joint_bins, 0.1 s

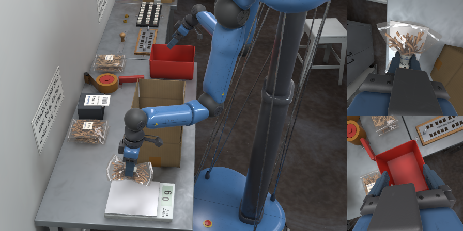R joints 39 -9 111 22 -75 -40, 437 -403 976, 57 0 -82, 1 -100 0, 94. L joints 49 2 107 0 -101 -38, 342 511 979, 10 10 -99, 19 -98 -8, 28. Torso joints 829. Base. Camera -62 1486 2112, 19 -74 -64, -96 -26 2

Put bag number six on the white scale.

128 128 128 128 128 128 255 130 133 108 128 134 126 72 128 128 128 128
